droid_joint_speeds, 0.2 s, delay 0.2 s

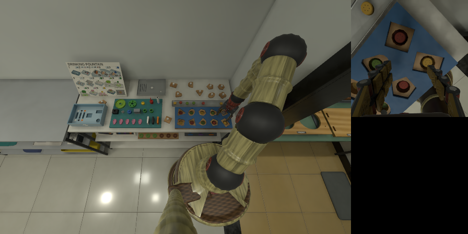R joints 35 35 32 103 1 10 20, 421 -267 887, 1 0 -100, -82 -58 0, 70. Torso joints 398. Base. Camera 38 177 1866, 41 -7 -91, -17 -99 0

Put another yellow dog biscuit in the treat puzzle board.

[-0.08, 0.20, -0.14, -0.33, -0.01, 0.27, 0.10, 0.70, 0.000, 0.000, 0.000, 0.00]
